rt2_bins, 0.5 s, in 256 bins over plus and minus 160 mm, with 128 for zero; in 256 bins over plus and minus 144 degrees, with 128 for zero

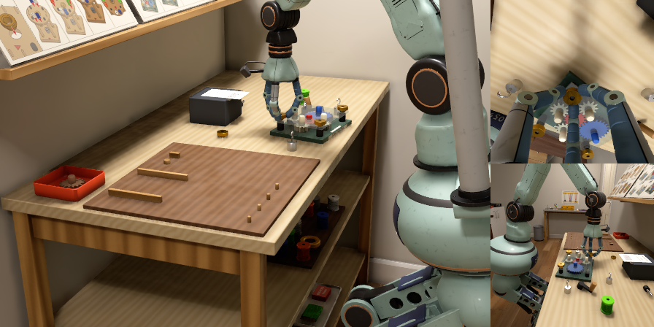R 370 -201 58, -1 0 -100, -3 -100 0, 24, tips 0 -20 146, 19 8 146, -16 12 146. Base. Camera -100 1387 554, 32 -88 -36, -94 -33 -1

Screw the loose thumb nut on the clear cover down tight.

0 128 128 127 128 128 74 240 128 130 127 123 130 126 130 123 126 128 128 128
